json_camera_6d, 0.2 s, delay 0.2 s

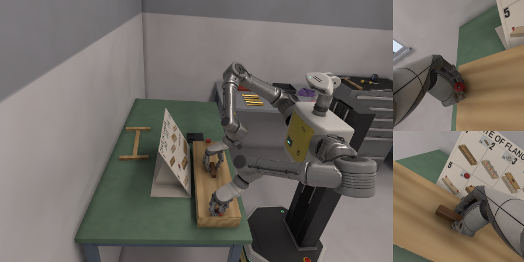R 81 187 1239, -7 92 38, -100 -4 -8, 16, tips 16 33 134, 24 65 135, 6 66 135, -10 66 130. L 96 324 1007, -7 85 52, 90 -17 39, 21, tips 16 -32 133, 25 -68 135, 6 -70 135, -11 -46 60. Base. Camera 866, 7 -86 -51
{"right": {"position": [0.081, 0.187, 1.239], "rotation": [0.062, 0.388, -0.920, -0.996, -0.038, -0.083], "gripper": 0.016, "thumb": [0.016, 0.033, 0.134], "index": [0.024, 0.065, 0.135], "middle": [0.006, 0.066, 0.135], "ring": [-0.010, 0.066, 0.130]}, "left": {"position": [0.096, 0.324, 1.007], "rotation": [-0.421, -0.493, 0.761, 0.904, -0.167, 0.393], "gripper": 0.021, "thumb": [0.016, -0.032, 0.133], "index": [0.025, -0.068, 0.135], "middle": [0.006, -0.070, 0.135], "ring": [-0.011, -0.046, 0.060]}, "base": [0.000, 0.000, 0.000]}

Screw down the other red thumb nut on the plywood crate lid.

{"right": {"position": [0.081, 0.193, 1.242], "rotation": [0.061, 0.390, -0.919, -0.996, -0.034, -0.080], "gripper": 0.001, "thumb": [0.010, 0.069, 0.118], "index": [0.022, 0.044, 0.126], "middle": [0.006, 0.055, 0.130], "ring": [-0.011, 0.061, 0.128]}, "left": {"position": [0.096, 0.325, 1.005], "rotation": [-0.325, -0.503, 0.801, 0.943, -0.115, 0.311], "gripper": 0.006, "thumb": [0.009, -0.066, 0.118], "index": [0.023, -0.052, 0.129], "middle": [0.006, -0.052, 0.126], "ring": [-0.011, -0.046, 0.060]}, "base": [0.000, 0.000, 0.000]}
